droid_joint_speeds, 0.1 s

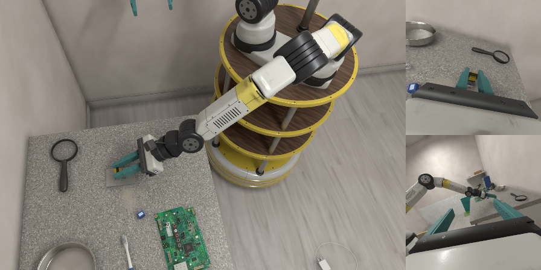R joints 95 24 20 117 55 95 38, 358 -418 241, 72 69 -7, 68 -72 -13, 110. L joints -9 60 15 79 122 11 25, 833 -195 53, 62 -59 -52, -69 -72 1, 24. Camera 1054 195 953, -45 -24 -86, -55 83 6

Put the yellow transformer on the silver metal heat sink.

[0.00, 0.00, 0.00, 0.00, 0.00, 0.00, 0.00, 0.00, -0.12, 0.00, -0.18, 0.02, 0.15, 0.08, -0.08, 0.84]
